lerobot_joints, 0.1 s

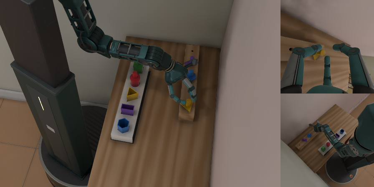R joints 76 5 95 21 -63 69, 187 -484 905, -17 -75 -64, -92 -12 38, 36, tips 0 -27 152, 23 13 153, -23 13 152. Torso joints 772. Base. Camera -651 -833 2247, 46 32 -83, 58 -81 0
{"j1.pos": 75.5, "j2.pos": 5.3, "j3.pos": 94.5, "j4.pos": 20.9, "j5.pos": -62.7, "j6.pos": 68.6, "grip.pos": 25, "thumb_x.pos": 0.0, "thumb_y.pos": -26.6, "thumb_z.pos": 152.1, "index_x.pos": 23.2, "index_y.pos": 13.4, "index_z.pos": 152.7, "middle_x.pos": -22.7, "middle_y.pos": 13.1, "middle_z.pos": 151.9, "t1.pos": 772.2, "forward.pos": 0.0, "left.pos": 0.0, "turn_left.pos": 0.0}

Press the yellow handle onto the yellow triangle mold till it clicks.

{"j1.pos": 75.6, "j2.pos": 5.3, "j3.pos": 91.5, "j4.pos": 21.6, "j5.pos": -59.9, "j6.pos": 67.3, "grip.pos": 17, "thumb_x.pos": 0.0, "thumb_y.pos": -19.6, "thumb_z.pos": 153.1, "index_x.pos": 15.2, "index_y.pos": 9.4, "index_z.pos": 152.7, "middle_x.pos": -16.7, "middle_y.pos": 9.1, "middle_z.pos": 152.9, "t1.pos": 772.2, "forward.pos": 0.0, "left.pos": 0.0, "turn_left.pos": 0.0}
